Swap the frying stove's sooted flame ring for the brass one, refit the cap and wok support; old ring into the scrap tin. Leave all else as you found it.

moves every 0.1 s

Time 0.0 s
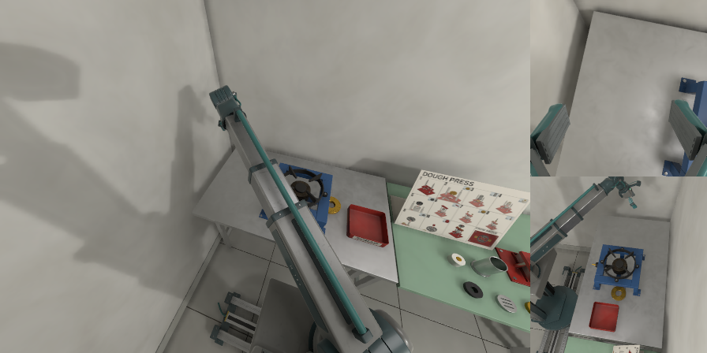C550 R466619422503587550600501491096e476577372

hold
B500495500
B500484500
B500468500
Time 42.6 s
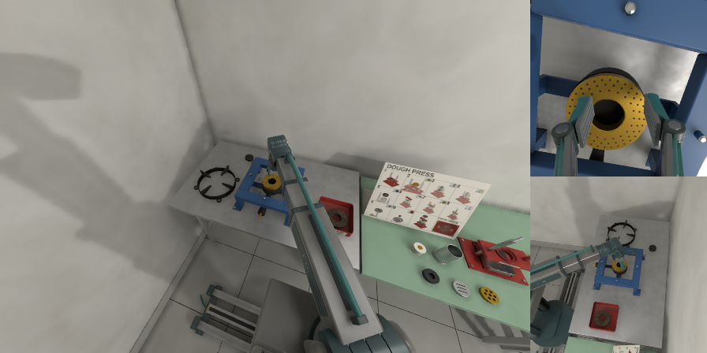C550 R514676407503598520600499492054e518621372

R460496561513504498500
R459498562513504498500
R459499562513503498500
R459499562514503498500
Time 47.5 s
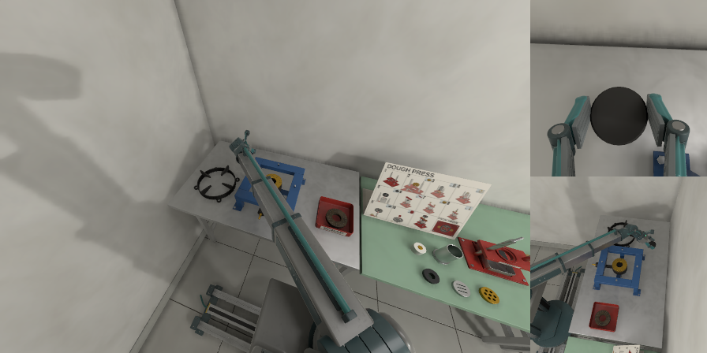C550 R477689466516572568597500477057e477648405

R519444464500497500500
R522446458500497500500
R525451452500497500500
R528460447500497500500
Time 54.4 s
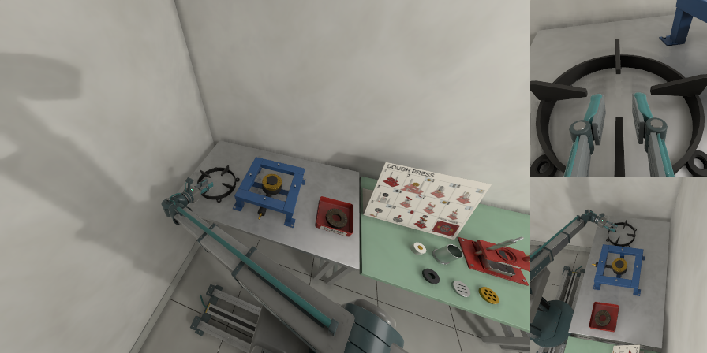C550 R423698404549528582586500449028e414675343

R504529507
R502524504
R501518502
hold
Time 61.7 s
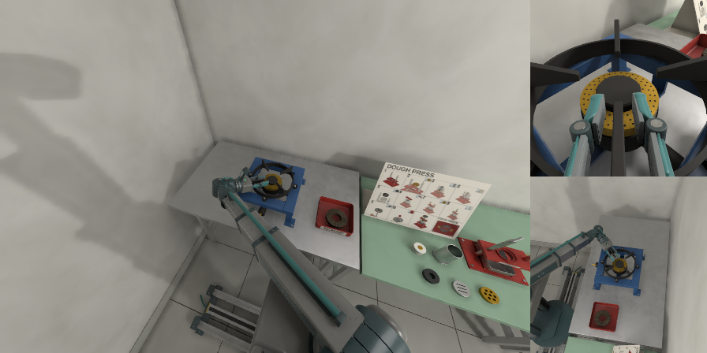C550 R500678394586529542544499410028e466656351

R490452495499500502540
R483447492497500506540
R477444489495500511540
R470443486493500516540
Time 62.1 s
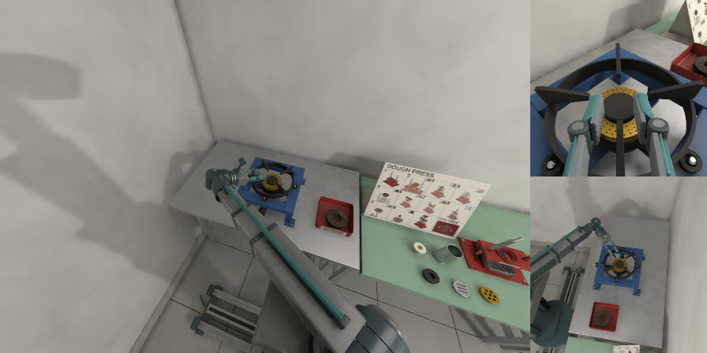C550 R497664393585532541544500410031e463640350

R468445484492500518540
R471453485492500517540
R476462488493500513535
R484476492495500508500
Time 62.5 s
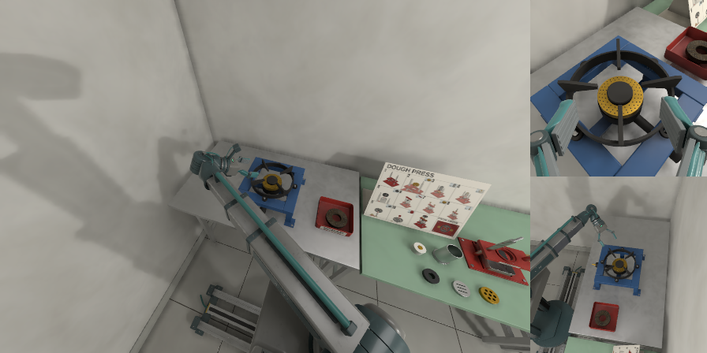C550 R486647388577552537544500410088e459619348

hold
hold
hold
hold
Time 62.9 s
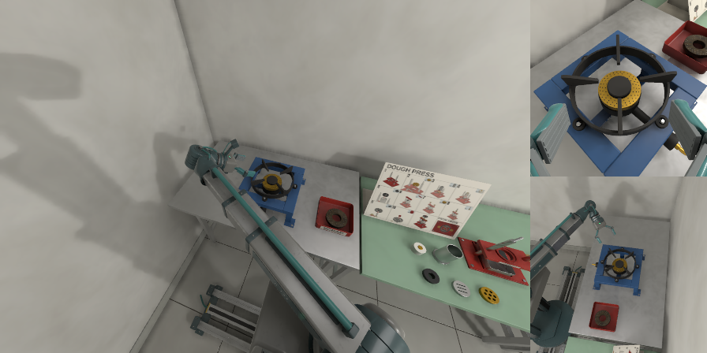C550 R484643387575556536544499410096e458614347

hold
hold
hold
hold
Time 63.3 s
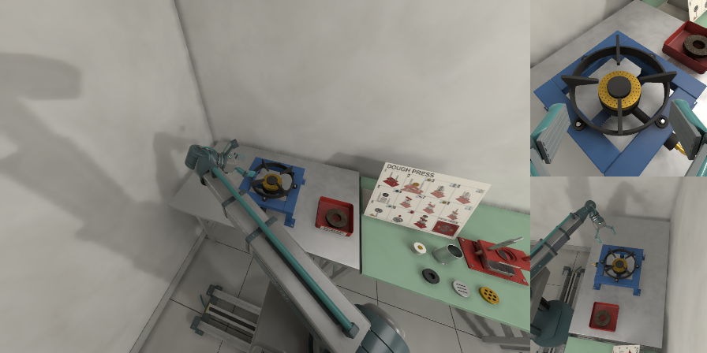C550 R484643387575556536544499410096e458614347

hold
hold
hold
hold
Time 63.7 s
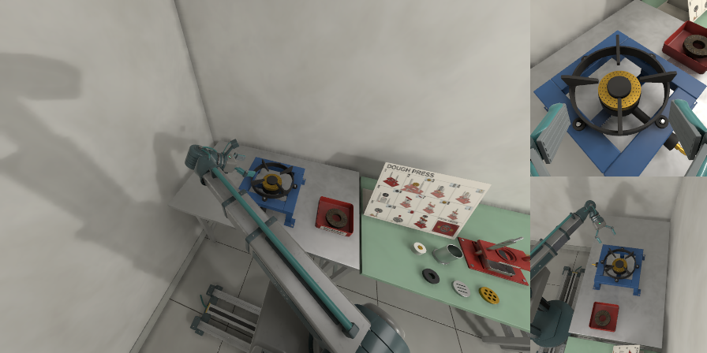C550 R484643387575556536544499410096e458614347

done
